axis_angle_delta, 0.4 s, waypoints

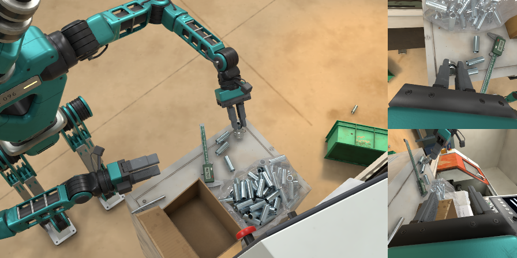R 414 206 147, 30 96 -1, 0 1 100, 66. L 425 515 61, 65 -19 -74, -28 -96 0, 18. Camera 832 -23 1245, -35 31 -88, 61 79 3

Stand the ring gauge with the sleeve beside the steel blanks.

right position: 0.0 0.0 0.0
left position: 1.5 -0.5 -0.3; rotation: 0.31 0.95 -0.03 15.2; gripper: 0.0
